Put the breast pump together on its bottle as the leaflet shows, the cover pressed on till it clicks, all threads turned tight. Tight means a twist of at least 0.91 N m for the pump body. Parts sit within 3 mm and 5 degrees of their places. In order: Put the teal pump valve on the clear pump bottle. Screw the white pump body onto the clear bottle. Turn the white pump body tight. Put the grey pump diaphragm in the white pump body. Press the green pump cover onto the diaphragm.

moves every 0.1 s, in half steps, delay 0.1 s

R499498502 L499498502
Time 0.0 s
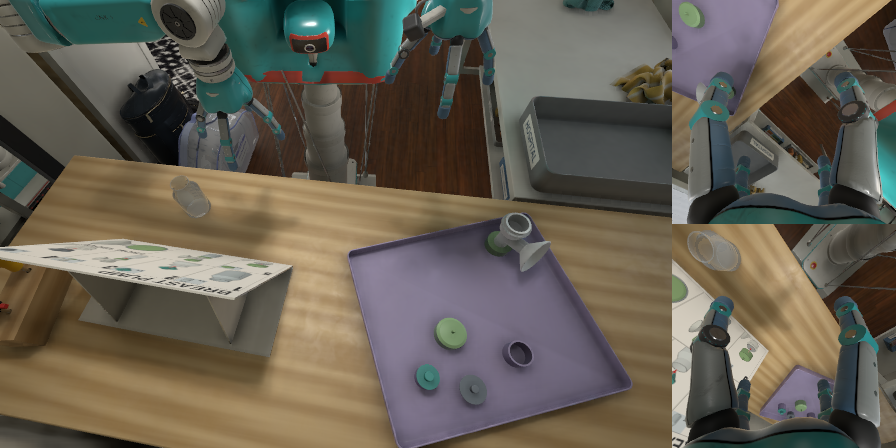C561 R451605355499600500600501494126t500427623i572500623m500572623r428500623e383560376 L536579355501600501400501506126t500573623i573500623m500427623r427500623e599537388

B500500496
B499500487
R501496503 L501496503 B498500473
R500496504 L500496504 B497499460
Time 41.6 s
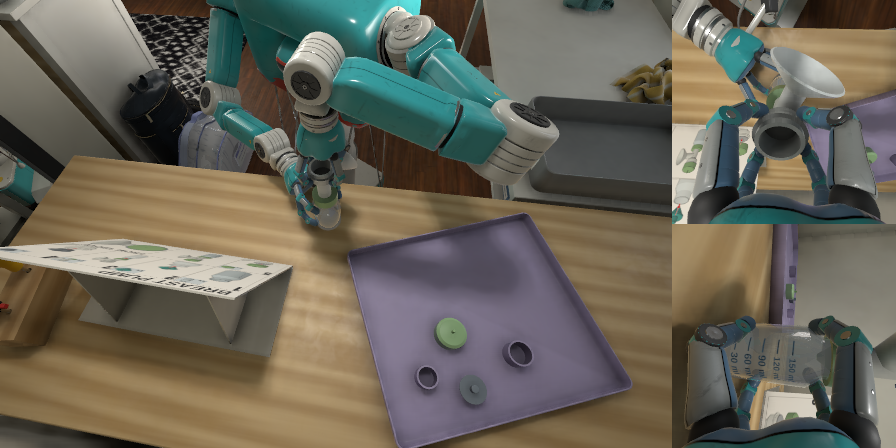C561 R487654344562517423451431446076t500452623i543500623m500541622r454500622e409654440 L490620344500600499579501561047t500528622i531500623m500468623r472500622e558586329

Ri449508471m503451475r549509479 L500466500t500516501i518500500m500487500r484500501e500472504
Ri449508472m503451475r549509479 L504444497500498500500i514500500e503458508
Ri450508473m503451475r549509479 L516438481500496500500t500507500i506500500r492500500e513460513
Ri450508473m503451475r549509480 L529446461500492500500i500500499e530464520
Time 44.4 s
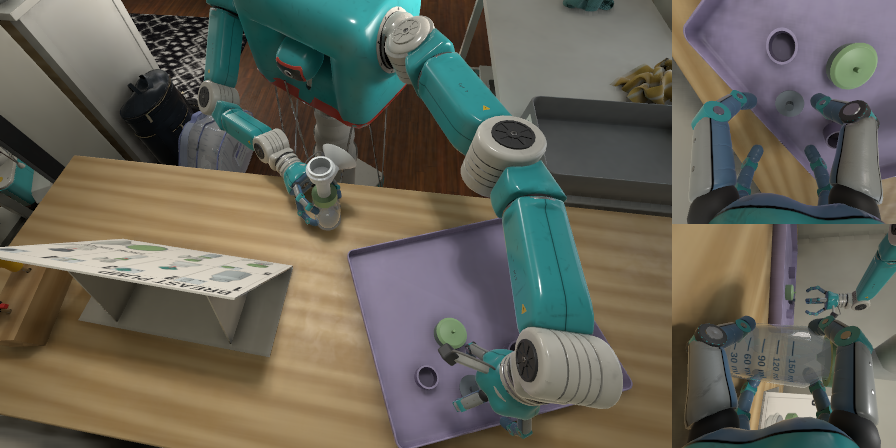C561 R487654344562516423451431446075t500452623i543500623m500541622r454500622e408654440 L554642252501600493461507592078t500546623i546500623m500454623r455500623e557593328

Ri450508472m504451475r548509480
Ri450508472m504451475r548509480
Ri450508472m504451475r548509480 L501500503t500497500i497500500m500503500r504500500
Ri450508472m504451475r548509480 L502514505t500488500i488500500m500512500r512500500
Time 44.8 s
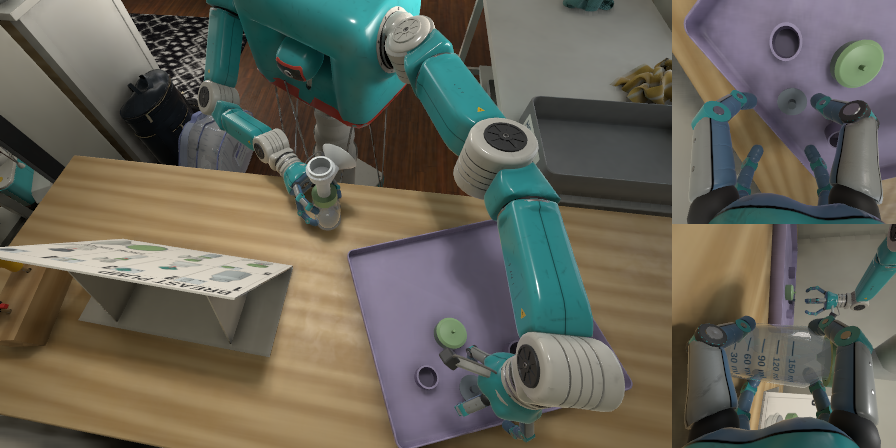C561 R487654344562516423451431446075t500452623i543500623m500541622r454500622e408654440 L555643251502600492460508591078t500546623i546500623m500454623r455500623e555593327

Ri450508472m504451475r548509480 L503532508t500488500i488500500m500512500r512500500
Ri450508472m504451475r548509480 L503542508t500488500i488500500m500512500r512500500
Ri450508472m504451475r548509480 L504544506501500503500t500488500i488500500m500512500r512500500
Ri450508472m504451475r548509480 L503540504t500488500i488500500m500512500r512500500
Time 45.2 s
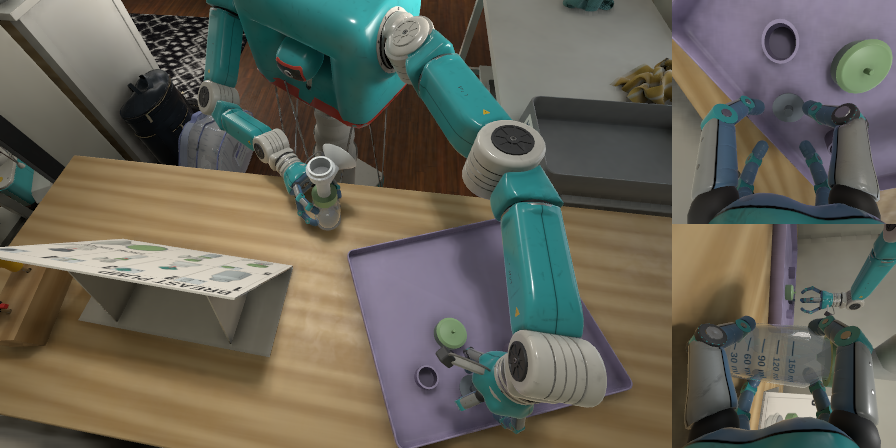C561 R487654344562516423451431446075t500452623i543500623m500541622r454500622e408654440 L555649252502600492460508591055t500534623i535500623m500465623r466500623e560596329

Ri450508472m504451475r548509480 L502532501t500488500i488500500m500512500r512500500
Ri450508472m504451475r548509480 L500518500t500488500i488500500m500512500r512500500
Ri450508472m504451475r548509480 Lt500488500i488500500m500512500r512500500
Ri450508472m504451475r548509480 Lt500495500i488500500m500511500r511500500
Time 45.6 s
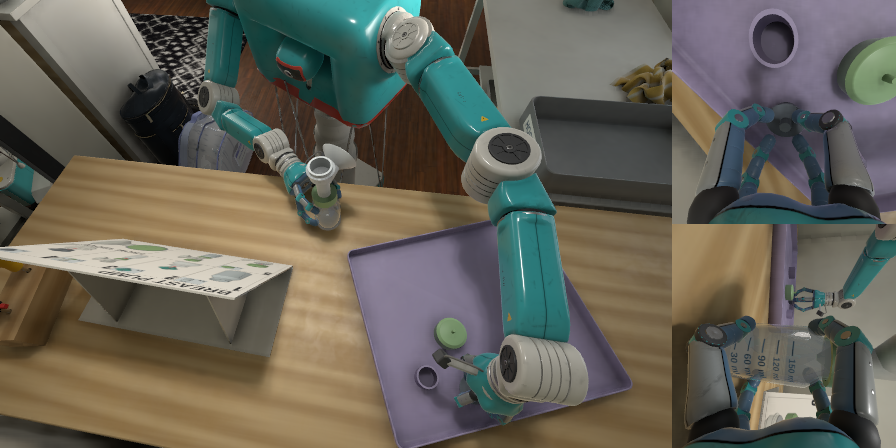C561 R487654344562516423451431446075t500452623i543500623m500541622r454500622e408654440 L555656253501600493460507591031t500521623i524500623m500477623r477500623e560599329

Ri450508472m504451475r548509480 Lt500495500i494500500m500506500r506500500
Ri450508472m504451475r548509480 Lt500498499i498500499m500502499r502500499
Ri450508472m504451475r548509480 Lt500493497i492500496m500508496r508500496
Ri450508472m504451475r548509480 Lt500488494i484500491m500516491r515500491
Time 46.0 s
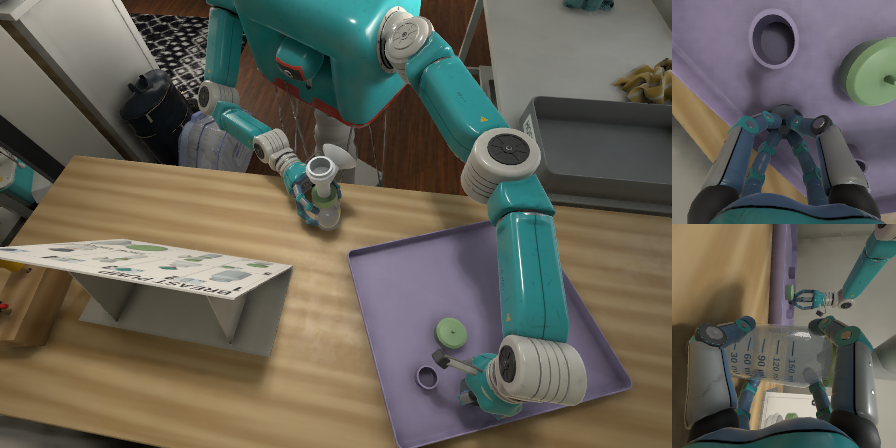C561 R487654344562516423451431446075t500452623i543500623m500541622r454500622e408654440 L555656252501600493460507591012t500512623i513500624m500487624r488500623e560600329

Ri450508472m504451475r548509480 Lt500485491i479500487m500522486r521500487
Ri450508472m504451475r548509480 L502494501
Ri450508472m504451475r548509480 L498472504i482500488m500519488r518500488
Ri450508473m504451476r548509481 L493444510t500487493i482500489r518500489
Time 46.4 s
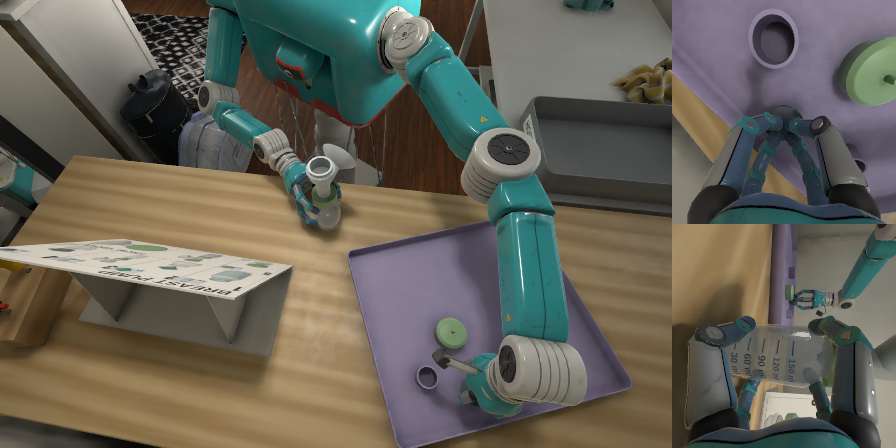C561 R487654344562516423451431446075t500452623i543500623m500541622r454500622e408654440 L555656252501600493460507591007t500510622i510500622m500489622r490500622e560599329

Ri450508473m504451476r548509481 L479428528r517500489
Ri450508472m504451476r548509481 L464426549e558448527
Ri450508472m504451475r548509481 L455430567503500499500i483500489m500518489
Ri450508472m504451476r548509481 L448438577t500488493i484500490m500517490r516500490
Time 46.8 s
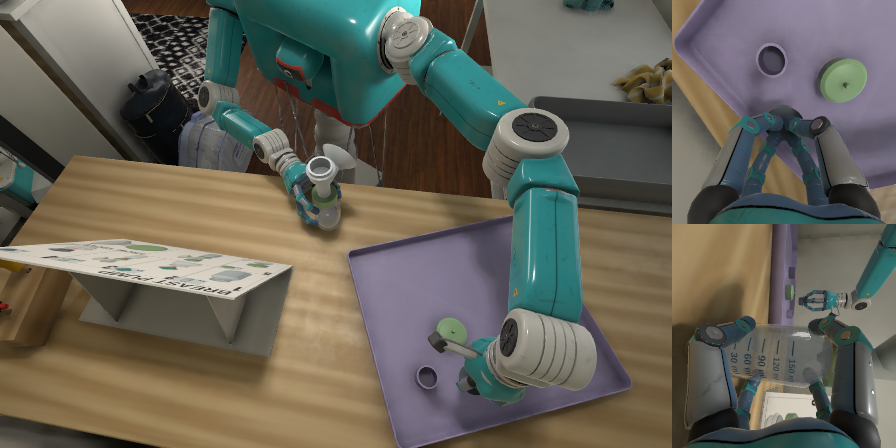C561 R487654344562516423451431446076t500452623i543500623m500541622r454500622e408654440 L551643258501600493460507591007t500510623i510500622m500489622r490500622e569591332

Ri450508472m504451476r548509481 L443444579504500502500t500489493i485500491m500516491r515500491
Ri450508472m504451476r548509481 L443446579
Ri450508472m504451475r548509480 L443446579m500515491
Ri450508472m504451475r548509480 L443446579502500501500m500516491
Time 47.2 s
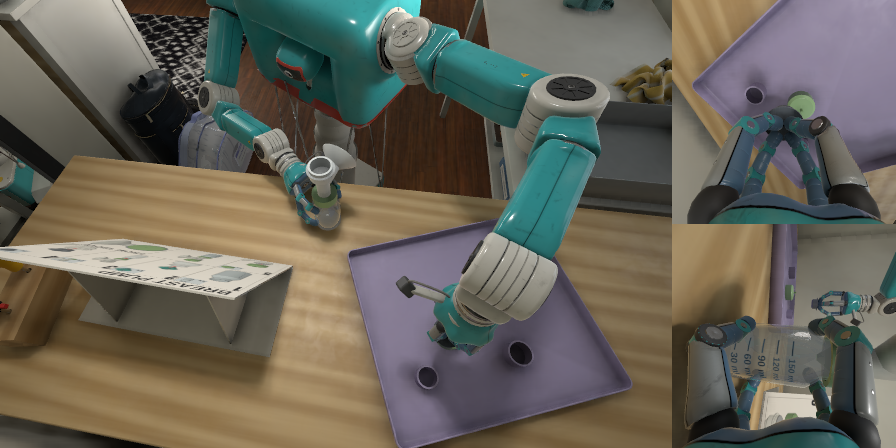C561 R487654344562516423451431446075t500452623i543500623m500541622r454500623e408654440 L541632273501600494460506591007t500510623i511500622m500489622r490500622e578583339

Ri450508472m504451476r548509481 L443446579504500502500t500488493i484500490m500517490r516500490
Ri450508472m504451476r548509481 L443448579i483500490m500518489
Ri450508472m504451476r548509481 L444448580504500502500r517500490
Ri450508472m504451476r548509481 L444446580
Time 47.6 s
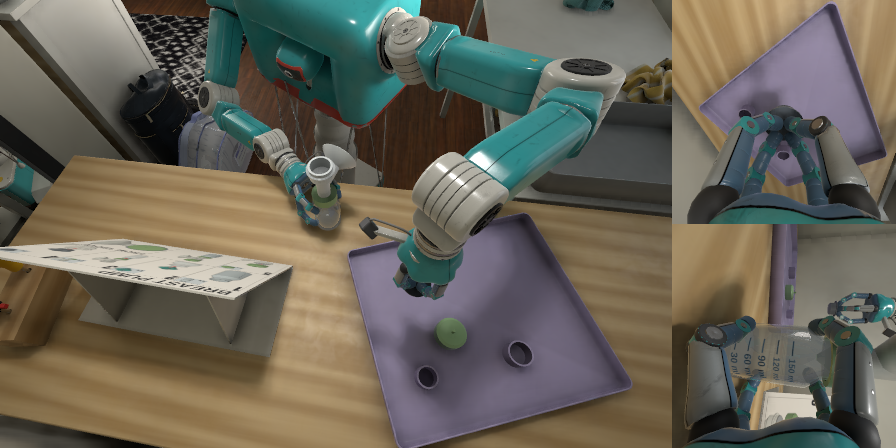C561 R487654344562516423451431446075t500452623i543500623m500541622r454500623e408654440 L526620292501600495460504591007t500510622i510500622m500489622r490500622e580578342

Ri450508472m505451476r547509481 L443446579504502500500
Ri450508472m505451476r547509481 L443448579
Rt500531492i450508472m505451476r547509481 L442450580
Ri450508472m505451476r547509481 L442454580504500502500e464486482
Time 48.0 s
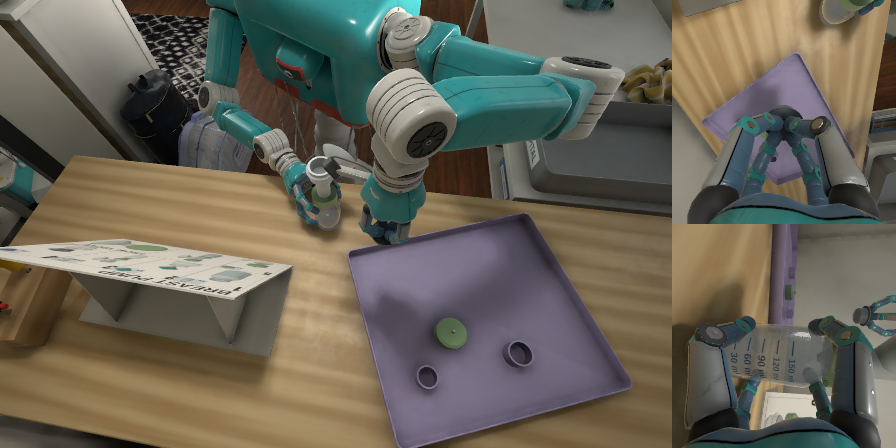C561 R487654344562516423451431446075t500452623i543500623m500541622r454500622e408654440 L514608310501600497460503592007t500510622i510500622m500489622r490500622e577576340

Ri450508472m505451475r547509481 L441464582
Ri450508472m505451475r547509481 L438472588
Ri450508472m505451476r547509481 L436480587502500501500e447482480
Ri451508472m505451476r547509481 L440486584504500500500e445476484
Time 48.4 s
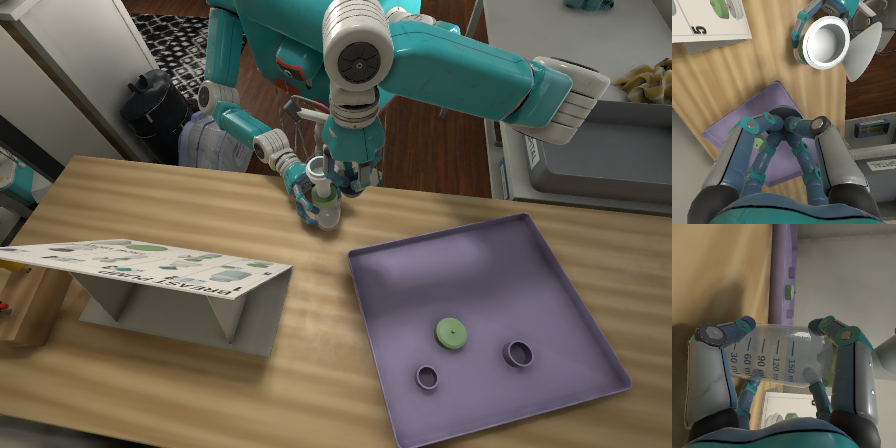C561 R487654344562516423451431446075t500452623i543500623m500541622r454500622e408654440 L501600328500600498460502592007t500510622i510500622m500489622r490500622e568574335

Ri451508472m505451476r547509481 L452490570
Ri451508472m505451475r547509481 L464494549
Ri451508472m505451475r547509481 L482498527i484499490m500517490r516499490
Ri451508473m505451476r547509481 L495502511
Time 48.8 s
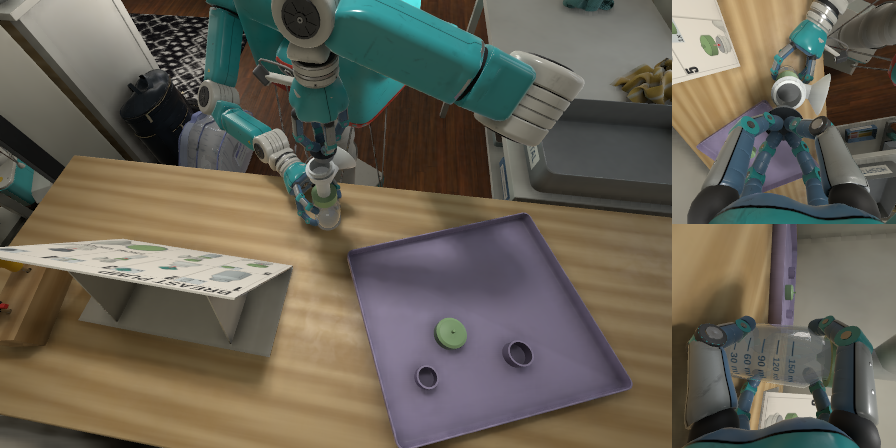C561 R487654344562516423451431446076t500452623i543500623m500541622r454500622e408654440 L490599343500600499460501592007t500510622i510500622m500489622r490500622e557570332

Ri451508473m505451476r547509481
Ri451508473m505451476r547509481
Ri451508472m505451475r547509481
Ri451508472m505451475r547509481
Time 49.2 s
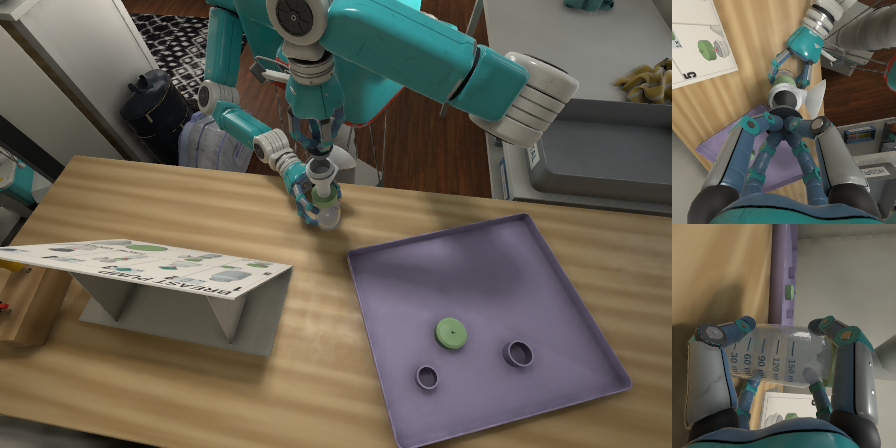C561 R487654344562516423451431446076t500452623i543500623m500541622r454500623e408654440 L489599344500600500460500592007t500510622i510500622m500489622r490500622e556570332

Ri451508473m505451476r547509481 L500500500
Ri451508472m505451476r547509481 L496514503499500497500
Ri451508472m505451476r547509481 L493532505498500495500
Ri451508472m505451475r547510481 L496538504
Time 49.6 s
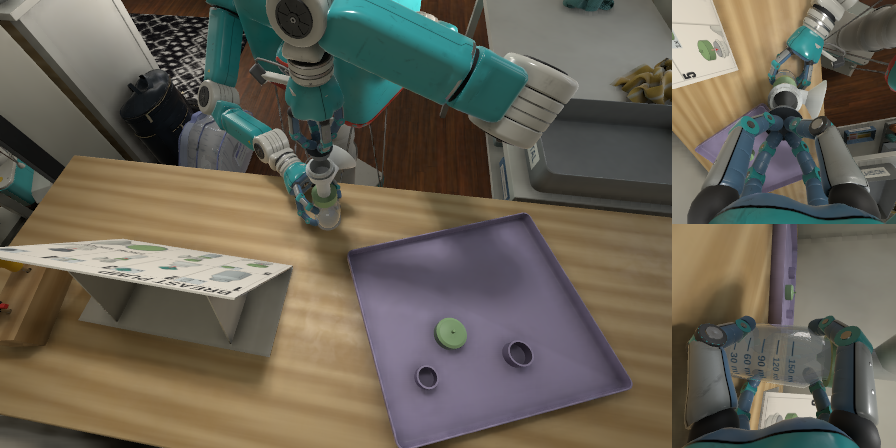C561 R487654344562516423451431446075t500452623i543500623m500541622r454500622e408654440 L489601344501600500460501592007t500510622i510500622m500489622r490500622e555571332

Ri451508472m505451475r547510481 L498536504499500497500
Ri451508472m505451476r547510481 L502530501
Ri451508472m505451476r547510481 L500528500
Ri451508472m505451476r547510481 L500522500
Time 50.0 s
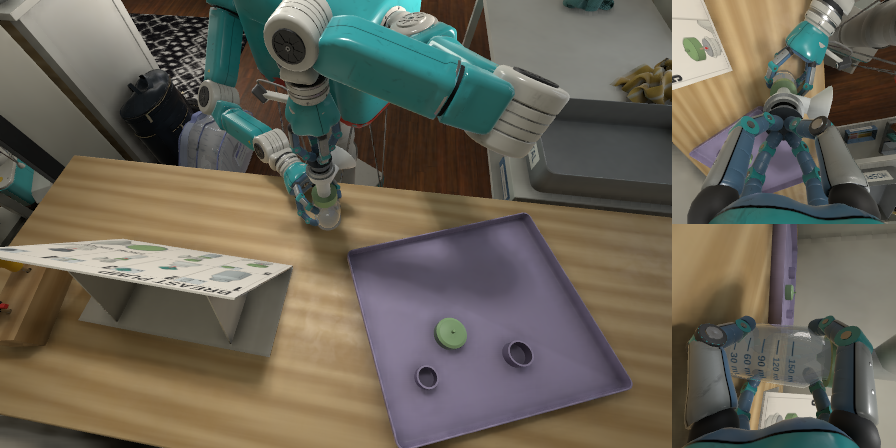C561 R487654344562516423451431446076t500452623i543500623m500541622r454500623e408654440 L488609345504600499460503592007t500510622i510500622m500489622r490500622e555574330

Ri451508472m505451476r547510481 L502514501
Ri451508472m505451476r547510481
Ri451508472m505451476r547510481 L502500501
Ri451508472m505451476r547510481
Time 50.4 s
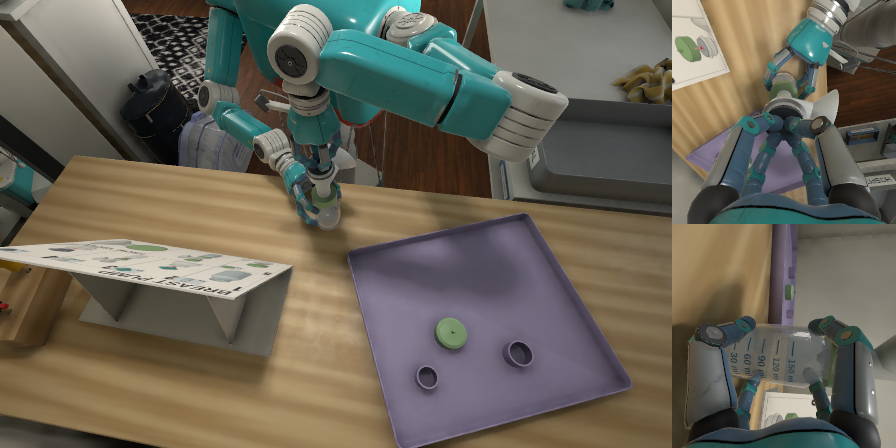C561 R487654344562516423451431446076t500452623i543500623m500541622r454500622e408654440 L488612345504600499460502592007t500510622i510500622m500489622r490500622e555575330

Ri451508472m505451476r547510481
Ri451508472m505451476r547510481 Lt500490494i487499492m500514492r514499492
Ri451508472m505451476r547510481 L500498500500496500500t500496498i495500497m500506497r505500497
Ri451508472m505451476r547510481 L500498500500494500500t500501500i501500500m500499500r499500500
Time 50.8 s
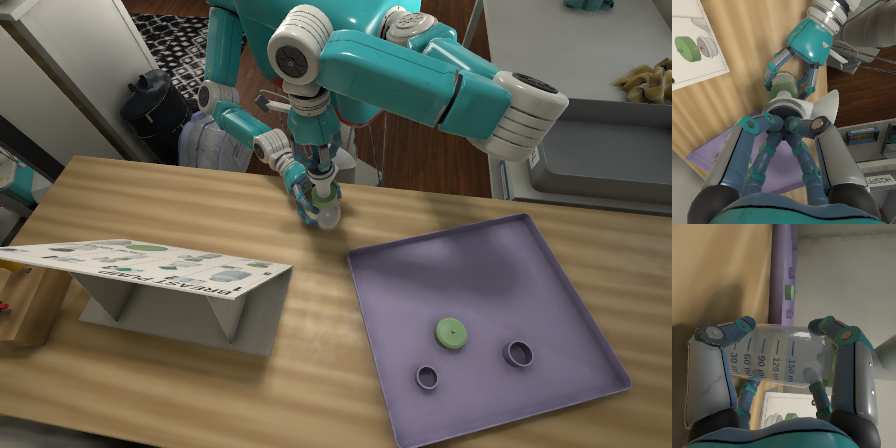C561 R487654344562516423451431446076t500452623i543500623m500541622r454500622e408654440 L488613345503600499460502592007t500510622i510500622m500489622r490500622e555575330

Ri451508472m505451476r547510481 L500498500500494500500t500502500i502500500m500498500r498500500
Ri451508472m505451476r547510481 L502494501500494500500t500503500i503500500m500497500r497500500
Ri451508472m505451476r547510481 L505474498t500504500i504500500m500496500r496500500
Ri451508472m505451476r547510482 L511452492t500512500i511500500m500489500r489500500
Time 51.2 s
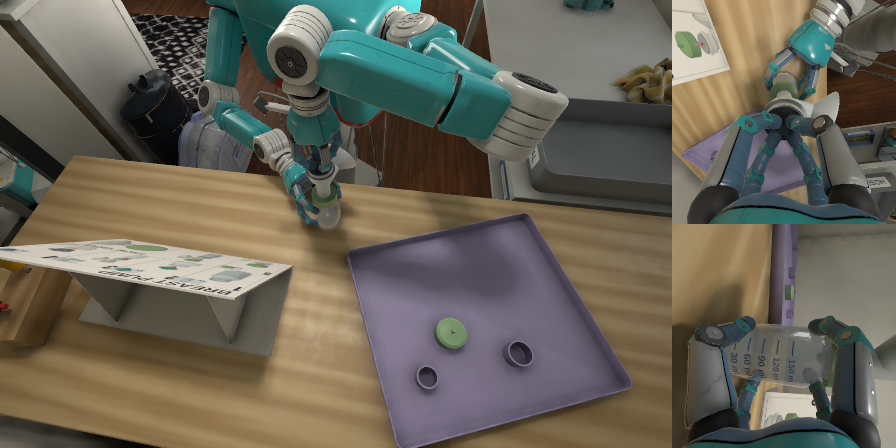C561 R487654344562516423451431446076t500452623i543500623m500541622r454500622e408653440 L488612344504600499456503590012t500512623i513500622m500487623r487500622e555575330

Ri451508472m505451476r547510482 L529454470t500519501i519500501m500481501r481500501
Ri451508472m505451476r547510482 L551468447t500525500i526500501m500475501r474500501e556492522
Ri451508472m505451476r547510481 L566482430t500527500i529500501m500472501r471500501e572494530
Ri451508472m505451476r547510481 L572492424499502502500i520500500r479500500
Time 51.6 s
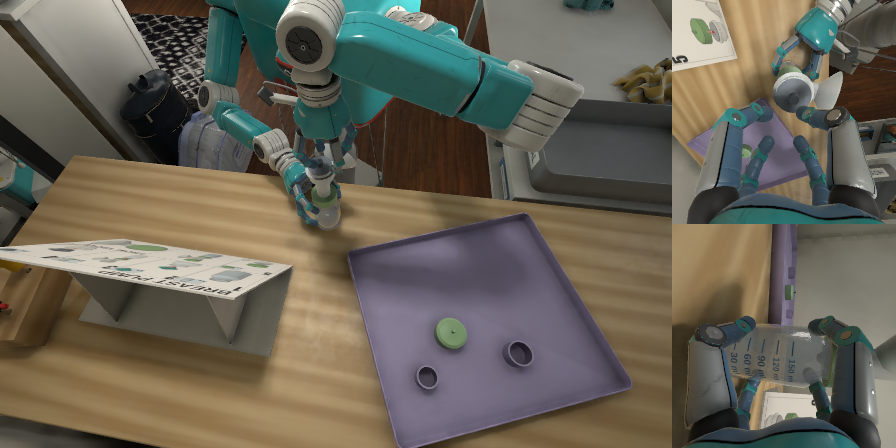C561 R487654344562516423451431446076t500452623i543500623m500541622r454500623e408654440 L494604338503600499456502590047t500531624i529500623m500471623r471500623e561573333

Ri451508472m505451476r547510481 L572500424m500488499
Ri451508472m505451476r547510482 L572508424i505500499
Ri451508472m505451476r547510482 L570522428500502500500
Ri451508472m505451476r547510482 L566534430i501500500m500499500
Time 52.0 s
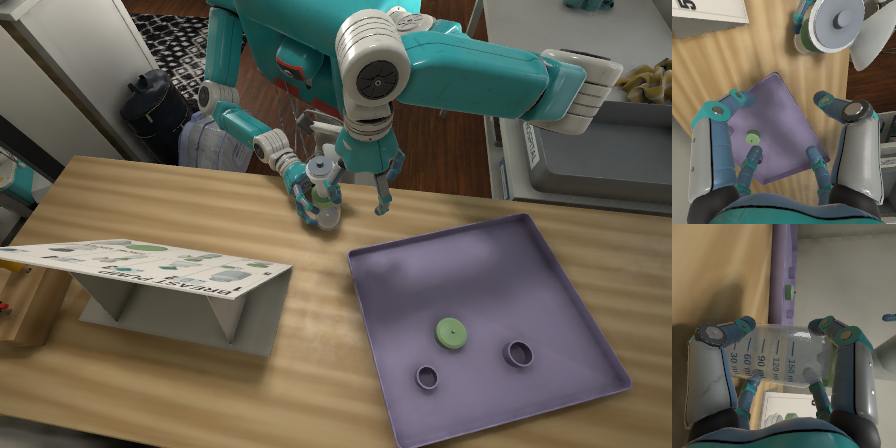C561 R487654344562516423451431446075t500452623i543500623m500541622r454500623e408654440 L510604321502600499457502590085t500549623i549500623m500452623r451500623e575573340

Ri451508472m506451476r547510482 L562546435
Ri451508472m506451476r547510482 L559554436499502502500
Ri451508472m506451476r547510482 L558558437
Ri451508472m506451476r547510482 L557558439
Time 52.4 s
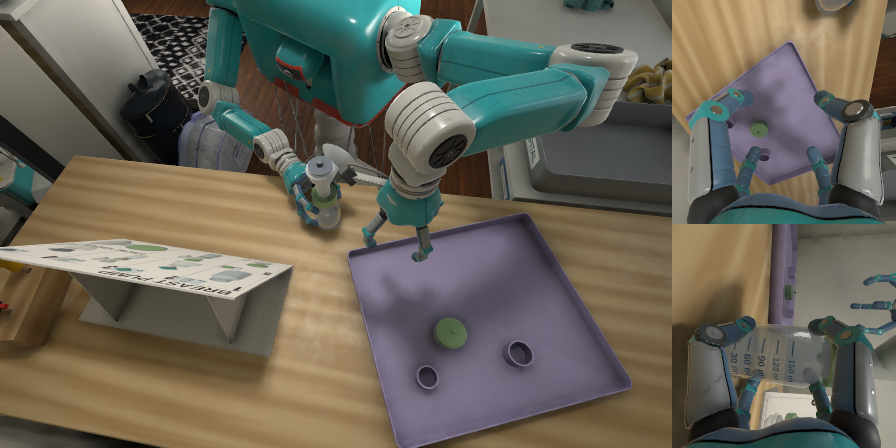C561 R487654344562516423451431446075t500452623i543500623m500541622r454500623e408654440 L523614306501600500458500591086t500550623i550500623m500450623r451500623e582575345

Ri451508472m506451476r547510482 L557558439
Ri451508472m506451476r546510482 L560560438499502502500
Ri451508472m506451476r546510482 L560560438
Ri451508472m506451476r546510482 L557558439
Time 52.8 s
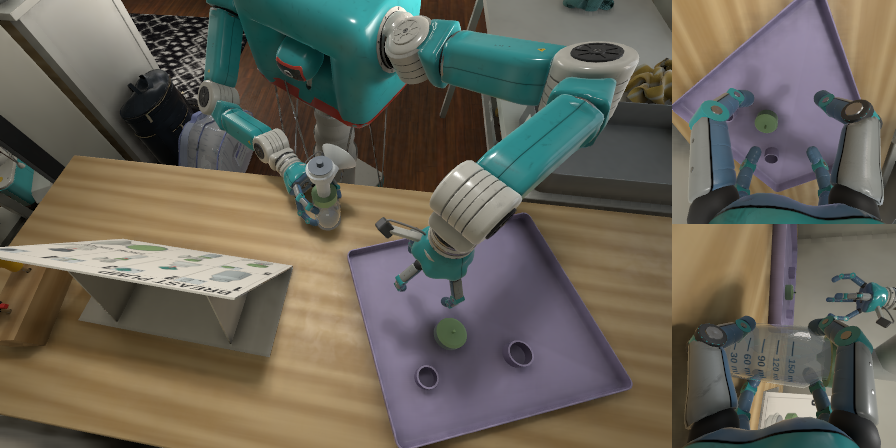C561 R487654344562516423451431446075t500452623i543500623m500541622r454500623e408654440 L536628293500600500459500591086t500550623i550500623m500450623r451500623e585577346

Ri451508472m506451476r546510482 L555556440500502500500
Ri451508472m506451476r546510482 L550552445
Ri451508472m506451476r546510482 L539538459
Ri451508472m506451476r546510482 L525522477
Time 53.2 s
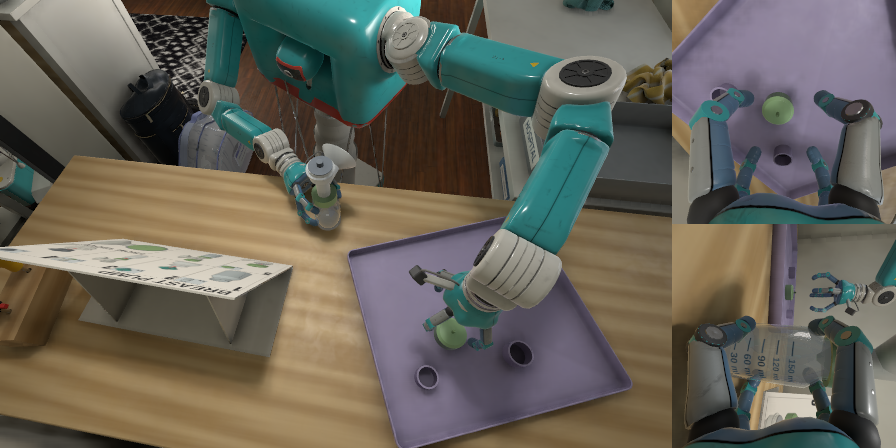C561 R487654344562516423451431446075t500452623i543500623m500541622r454500623e408654440 L548641280500600501460499592086t500550623i550500623m500450623r451500623e583581343

Ri451508472m506451476r546510482 L513510488
Ri451508472m506451476r546510482
Ri451508472m506451476r546510482
Ri451508472m506451476r546510482
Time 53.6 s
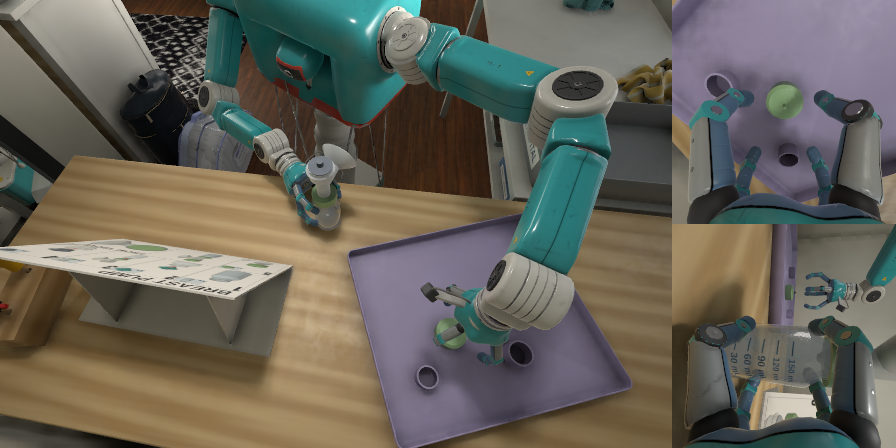C561 R487654344562516423451431446075t500452623i543500623m500541622r454500623e408654440 L551644276500600501460499592086t500550623i550500623m500450623r451500623e582583341

Ri451508472m506451476r546510482 L500500500t500496500i497500500m500503500r503500500
Ri451508472m506451476r546510482 L497518501t500495500i495500500m500505500r505500500
Ri451508472m506451476r546510482 L496540504
Ri451508472m506451476r546510482 L496552504t500496500i495500500m500505500r505500500e496506496
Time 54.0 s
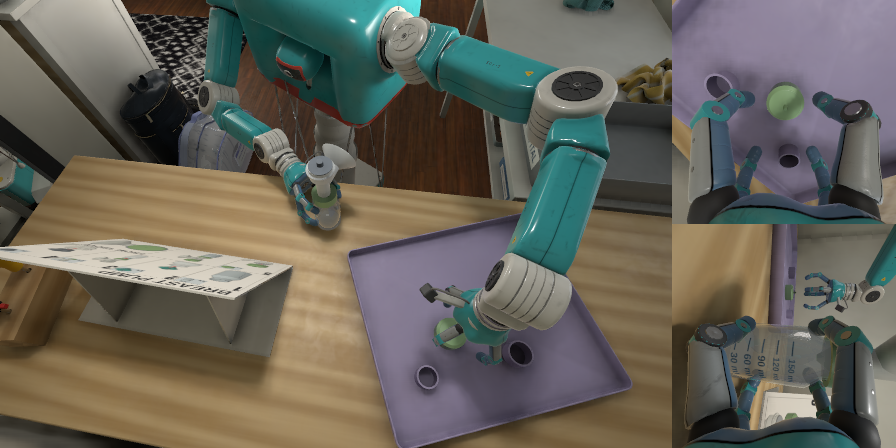C561 R487654344562516423451431446075t500452623i543500623m500541622r454500623e408654440 L551646276500600500460500592081t500547623i548500623m500452623r452500623e582584341

Ri451508472m506451476r546510482 L496552503499500502500t500495500i495500500m500505500r505500500e496506496
Ri451508472m506451476r546510482 L497546501i495500500m500505500r505500500e496514494
Ri451508472m506451476r546510482 L499540502t500495500i495500500m500505500r505500500
Ri451508472m506451476r546510482 L500522500t500495500i495500500m500505500r505500500
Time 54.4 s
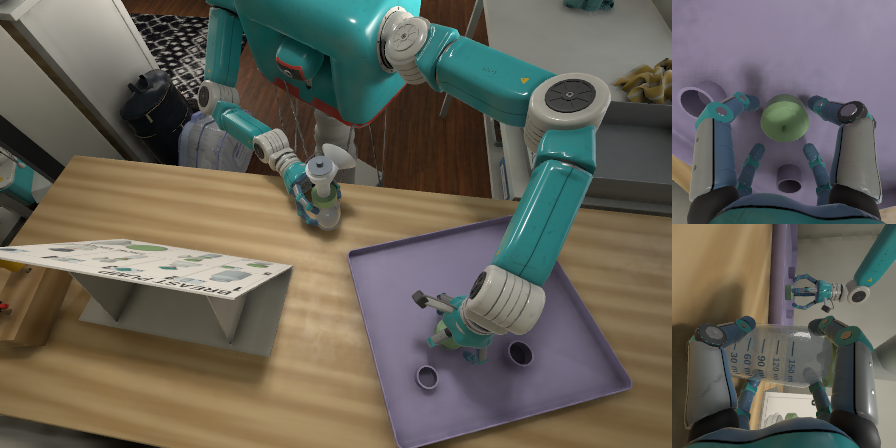C561 R487654344562516423451431446075t500452623i543500623m500541622r454500623e408654440 L550657277499600500460500592070t500542623i542500623m500458623r458500623e581586340

Ri451508472m506451476r546510482 Lt500495500i495500500m500505500r505500500
Ri451508472m506451476r546510482 L502498501t500495500i495500500m500505500r505500500
Ri451508472m506451476r546510482 Lt500495500i495500500m500505500r505500500
Ri451508472m506451476r546510482 Lt500495500i495500500m500505500r505500500
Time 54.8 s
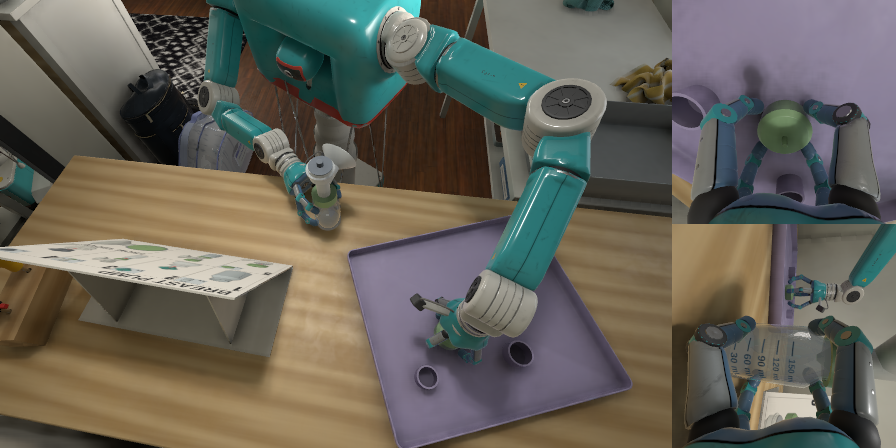C561 R487654344562516423451431446075t500452623i543500623m500541622r454500623e408654440 L550660277499600500460500592059t500536623i537500623m500463623r463500623e581587340

Ri451508472m506451476r546510482 Lt500495500i495500500m500505500r505500500
Ri451508472m506451476r546510482 Lt500497500i495500500m500505500r505500500
Ri451508472m506451476r546510482 Lt500495498i493500498m500508498r508500498
Ri451508472m506451476r546510482 Lt500480492i473500488m500528488r527500488
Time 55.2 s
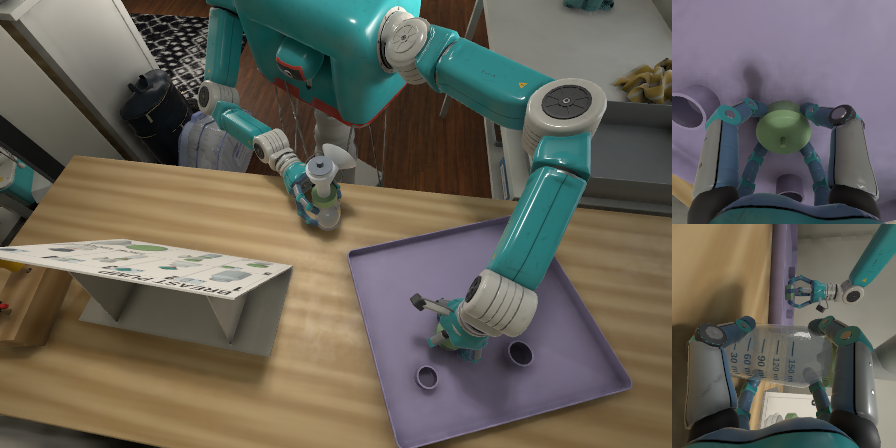C561 R487654344562516423451431446075t500452623i543500623m500541622r454500623e408654440 L550660277499600500460500592052t500532624i533500624m500467624r467500624e581587340

Ri451508472m506451476r546510482 Lt500468483i458500474m500543474r542500474
Ri451508472m506451476r546510482 Lt500465479i454500467m500547467r546500467
Ri451508472m506451476r546510482 Li455500469r545500468
Ri451508472m506451476r546510482 L500496500
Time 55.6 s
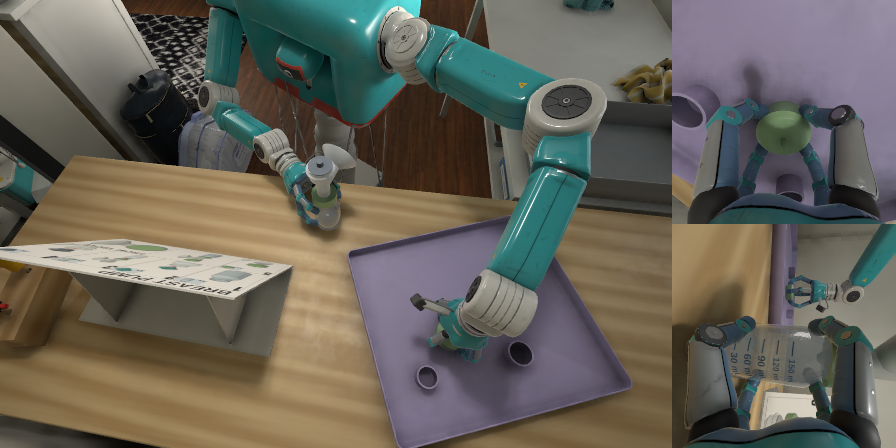C561 R487654344562516423451431446075t500452623i543500623m500541622r454500623e408654440 L550660277499600500460500592047t500530622i530500622m500469623r470500622e581587340

Ri451508472m506451476r546510482 L497474505i460500474r542500470
Ri451508472m506451476r546510482 L490448511
Ri451508472m506451477r546510482 L478432527
Ri451508472m506451476r546510482 L464428540
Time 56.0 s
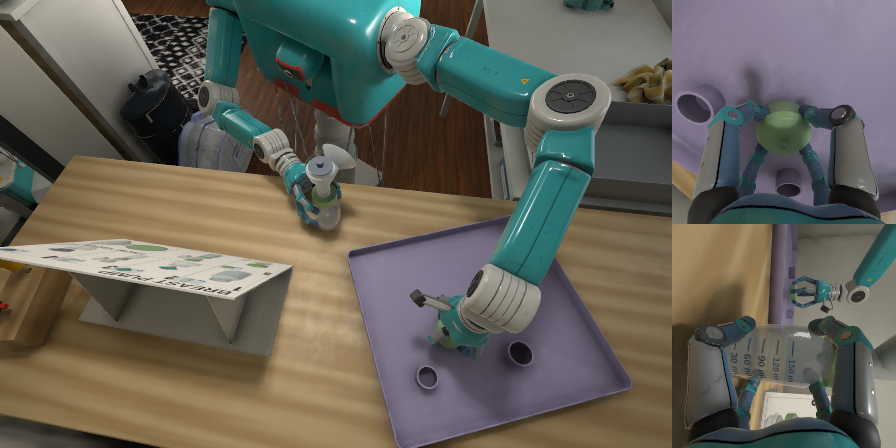C561 R487654344562516423451431446075t500452623i543500623m500541622r454500623e408654440 L549655278499600500460500592047t500529622i527500621m500469623r472500622e582585341

Ri451508472m506450476r546510482 L454428551
Ri451508472m506450475r546511482 L448428559501500498500
Ri451508472m506450475r546511482 L444428562
Ri451508472m506450476r546511482 L444428563500500500500
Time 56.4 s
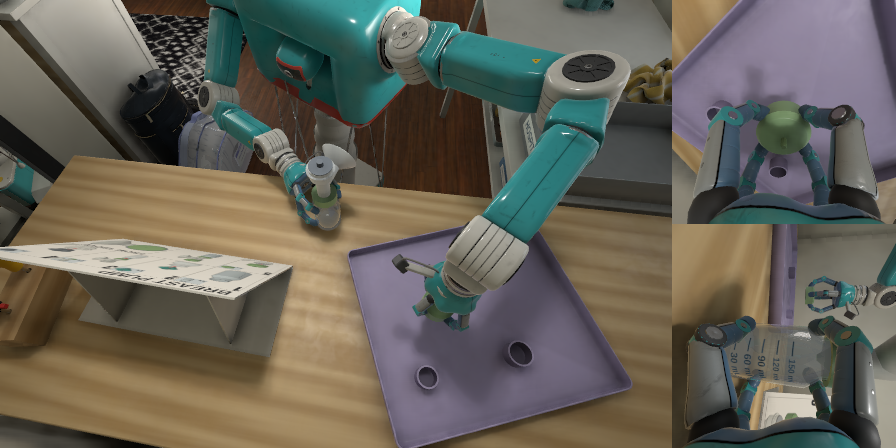C561 R487654344562516423451431446076t500452623i543500623m500541622r454500623e408654440 L540640288500600500460500592047t500529622i528500621m500469623r471500622e585579345

Ri451508472m506451476r546511482 L444430563
Ri451508472m506450476r546511482 L444430562500500500500
Ri451508472m506450476r546511482 L444430562
Ri451508472m506450476r546511482 L444430562
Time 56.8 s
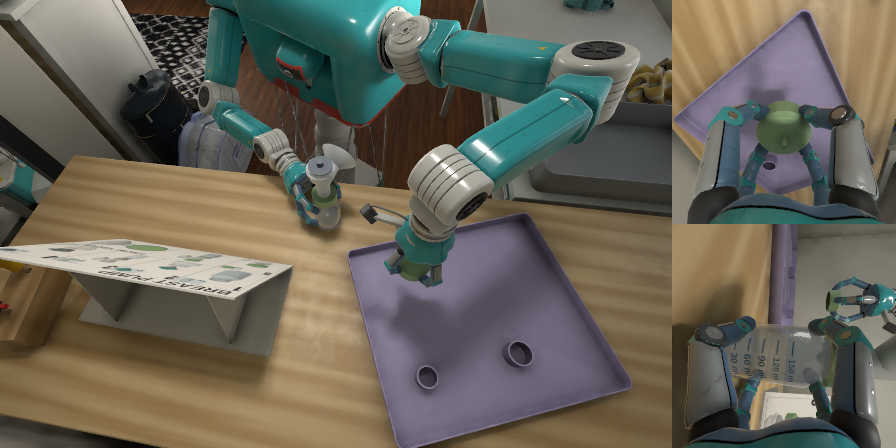C561 R487654344562516423451431446076t500452623i543500623m500541622r454500623e408654440 L527625302500600499460501592047t500529622i528500621m500469623r471500622e585576346

Ri451508472m506450475r546511482 L446430563500500500500
Ri451508472m506450475r546511482 L444432562
Ri451508472m506450476r546511483 L441436564501500498500e460490473
Ri451508472m507450476r546511482 L438442570
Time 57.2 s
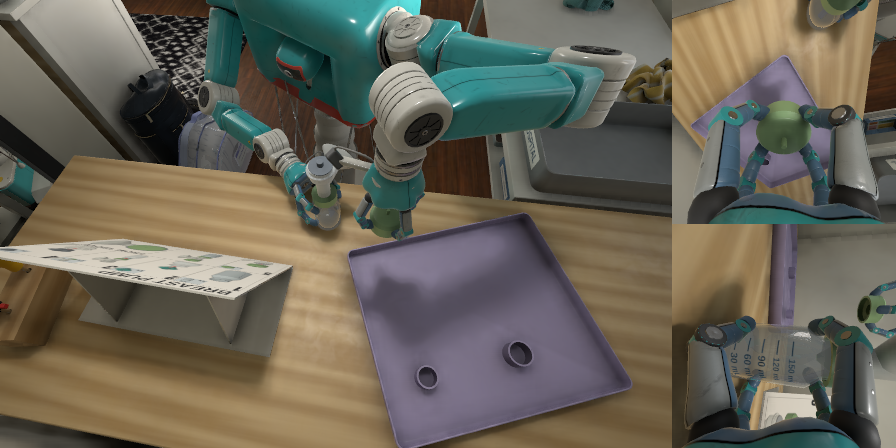C561 R487654344562516423451431446075t500452623i543500623m500541622r454500623e408654440 L515610315501600498460502592047t500529622i528500621m500469623r471500622e580574343

Ri451508472m507450476r546511483 L435454572
Ri451508472m507450475r546511482 L433466576500500500500
Ri451508472m507450475r546511482 L430476577e431486472
Ri451508472m507450475r545511482 L431480575500500500500e433472482
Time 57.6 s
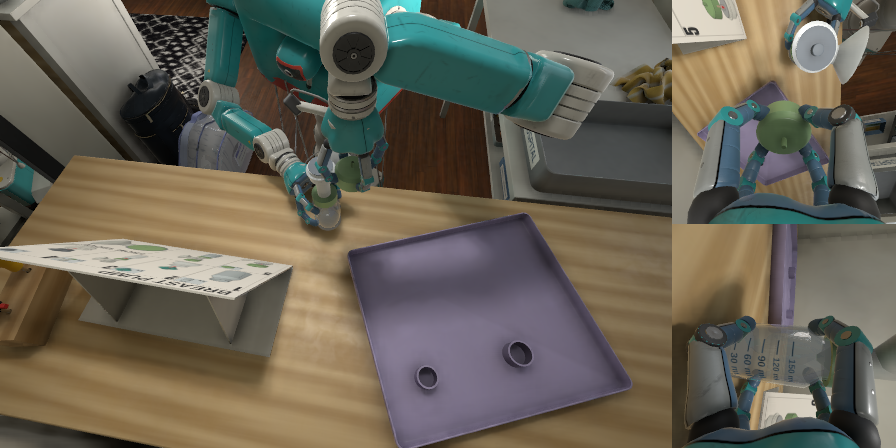C561 R487654344562516423451431446076t500452623i543500623m500541622r454500623e408654440 L501600331502600498460503592047t500529622i528500621m500469623r471500622e567572336

Ri451508472m507450476r545511483 L444484562e443472489
Ri451508472m507450476r545511483 L462490544500500500500
Ri451508472m507450475r545511482 L481498524
Ri451508472m507450475r545511482 L494502508
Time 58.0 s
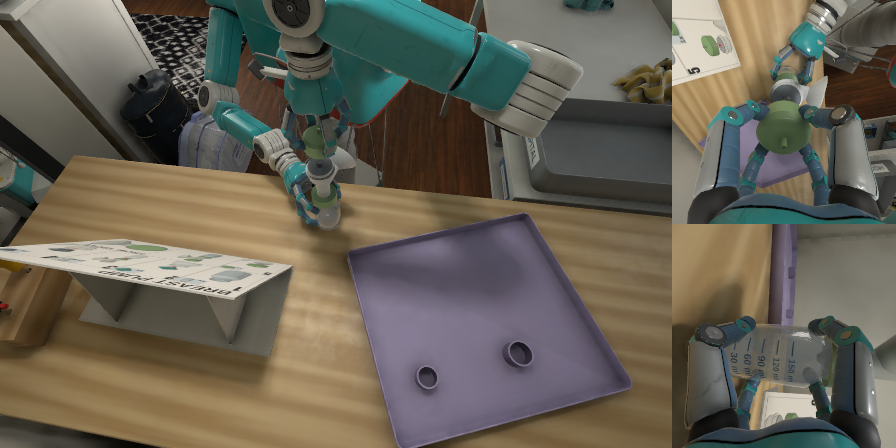C561 R487654344562516423451431446075t500452623i542500623m500541622r454500623e408654440 L489597344502600497460504592047t500529622i528500621m500469623r471500622e555567333

Ri451508472m507450476r545511483
Ri451508472m507450476r545511483
Ri451508472m507450476r545511483
Ri451508472m507450475r545511483
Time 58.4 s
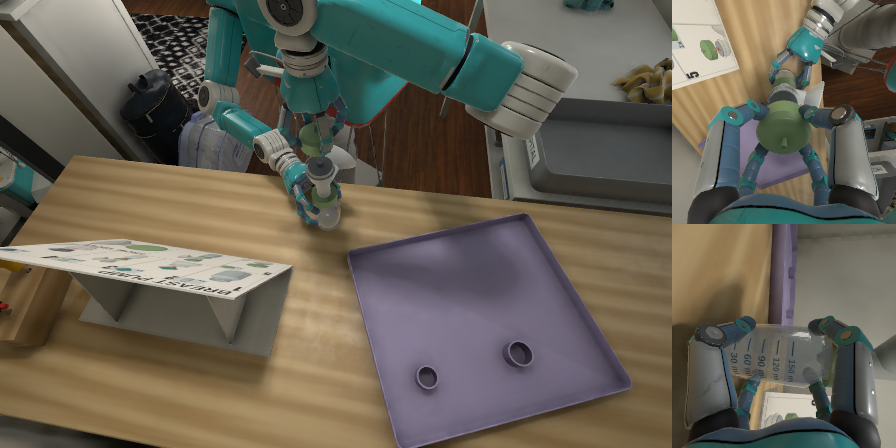C561 R487654344562516423451431446076t500452623i542500623m500541622r454500623e408654440 L488598345502600497460503592047t500529622i528500622m500469623r471500622e554567332

Ri451508472m507450475r545511483 L502500501
Ri451508472m507450476r545511483 L504520502495500502500m499545467r543500469
Ri451508472m507450476r545511483 L503542504488500505500
Ri451508472m507450475r545511483 L504548504486500506500
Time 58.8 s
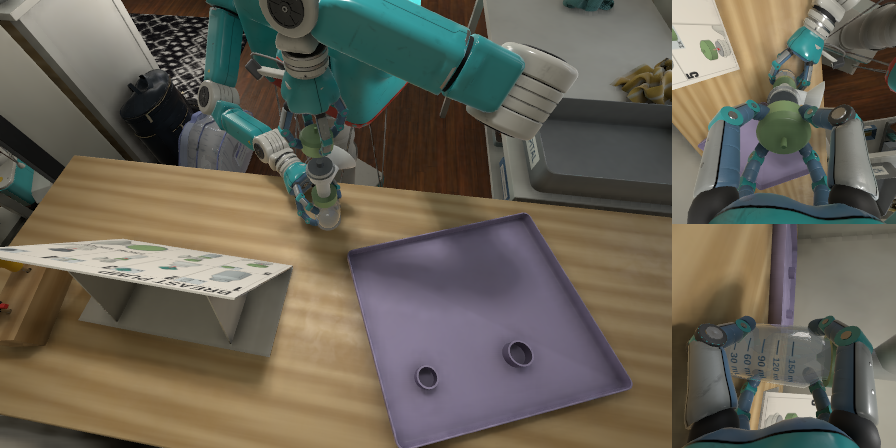C561 R487654344562516423451431446076t500452623i543500623m500541622r454500623e408654440 L488600345502600496460504592047t500529622i528500622m500469623r471500622e554568332

Ri451508472m507450475r545511483 L506540505487500507500
Ri451508472m507450475r545511483 L505528503492500507500
Ri451508472m507450476r545511483 L502516501
Ri451508472m507450476r545511483 L500508500m499545467
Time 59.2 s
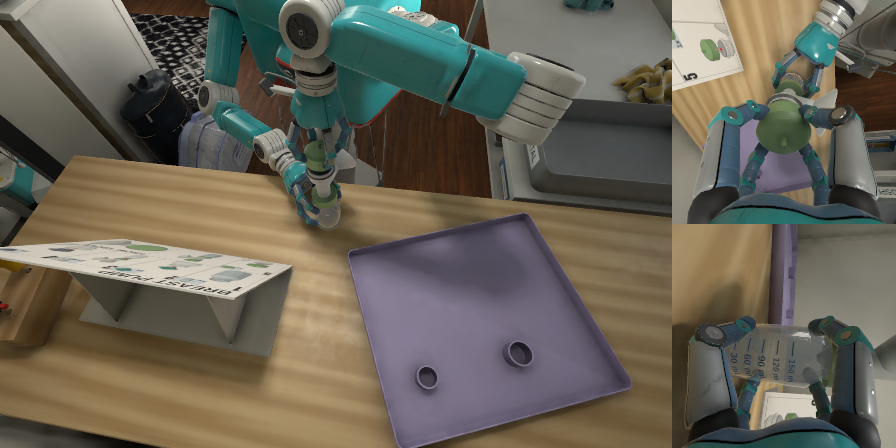C561 R487654344562516423451431446075t500452623i542500623m500541622r454500623e408654440 L489609346497599487460510591047t500529622i528500622m500469623r471500622e558571333

Ri451508472m507450475r545511483 L498506499m499545467
Ri451508472m507450475r545511483 L499506497501500498500m499545467
Ri451508472m507450475r545511483 L499504497504500497500m499545467
Ri451508472m507450476r545511483 L497502496507500495500m499545467
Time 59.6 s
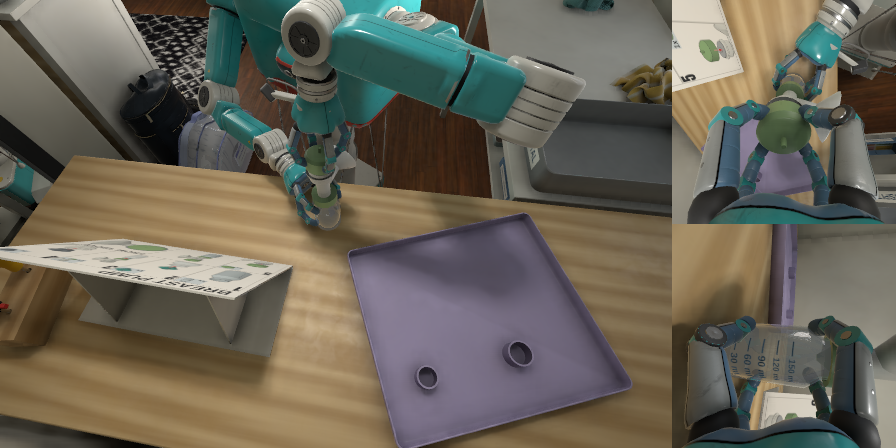C561 R487654344562516423451431446075t500452623i542500623m500541622r454500623e408654440 L489611345497599487460510591047t500529622i529500622m500469623r471500622e558572332

Ri451508472m507450476r545511483 L497502496511500492500m499545467
Ri451508472m507450475r545511483 L499504497513500491500i458500472m499545466
Ri451508472m507450475r545511483 L500504500512500490500m499545466
Ri451508472m507450475r545511483 L500502500507500495500m499545467
